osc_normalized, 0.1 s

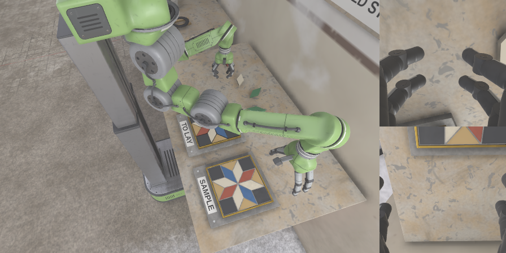R 401 -517 191, 0 0 -100, 0 100 0, 126, tips 18 -74 147, 18 74 147, -18 74 147, -18 -74 147. L 428 119 67, 0 -1 -100, 94 -35 0, 41, tips 18 29 146, 18 -29 147, -18 -28 146, -18 28 146. Base. Camera 49 -678 867, 11 54 -83, 96 -29 -6

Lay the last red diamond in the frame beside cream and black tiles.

[0.000, 0.000, 0.000, 0.000, 0.000, 0.000, -1.00, 0.000, 0.000, 0.000, 0.000, 0.000, 0.000, 0.000, 0.000, 0.000, 0.000, 0.000, 0.000, 0.078, 0.123, -0.003, 0.002, 0.006, -0.014, 0.35, 0.000, 0.000, 0.000, 0.000, 0.000, 0.000, 0.000, 0.000, 0.000, 0.000, 0.000, 0.000, 0.000, 0.000, 0.000]
